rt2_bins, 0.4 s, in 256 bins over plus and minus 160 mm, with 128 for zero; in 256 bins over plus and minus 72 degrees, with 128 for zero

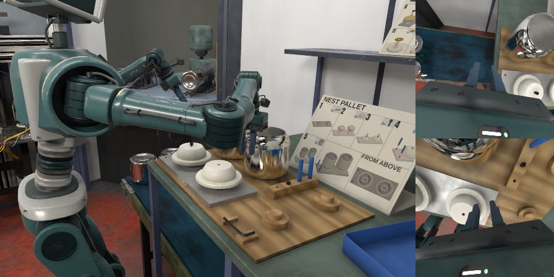R 498 -215 151, 3 3 -100, 51 -86 -1, 24. L 501 270 219, 52 -6 -85, -11 -99 1, 24. Base. Camera -56 -995 497, 45 84 -31, 88 -47 0

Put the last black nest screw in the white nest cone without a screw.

0 190 84 113 128 128 128 200 128 128 128 128 128 128 200 128 128 128
